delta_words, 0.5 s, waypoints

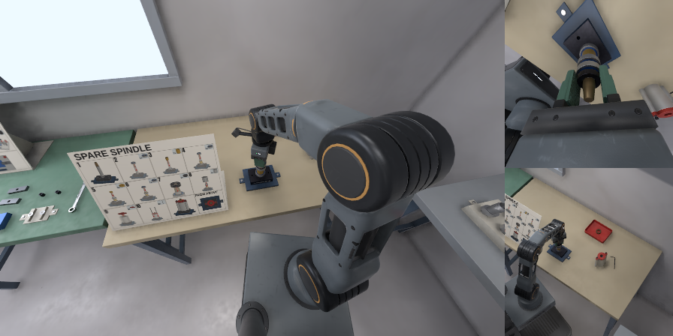R 33 499 401, 0 100 0, 26 0 96, 34. Base. Head 5 54. Camera 633, 0 81 59, 100 0 0

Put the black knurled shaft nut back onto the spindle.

R down 1 cw 18 open 15 B500500500
